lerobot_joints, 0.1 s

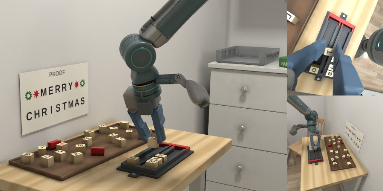R joints -27 33 103 -20 59 -55, 497 156 67, -7 -37 -92, -99 -7 11, 24. Torso joints 120. Camera 57 1133 394, 44 -88 -20, -89 -45 1
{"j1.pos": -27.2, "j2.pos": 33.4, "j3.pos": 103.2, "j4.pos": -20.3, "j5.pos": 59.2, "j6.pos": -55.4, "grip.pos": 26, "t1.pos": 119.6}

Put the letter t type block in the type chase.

{"j1.pos": -28.4, "j2.pos": 32.3, "j3.pos": 106.4, "j4.pos": -18.1, "j5.pos": 59.8, "j6.pos": -50.0, "grip.pos": 17, "t1.pos": 119.6}
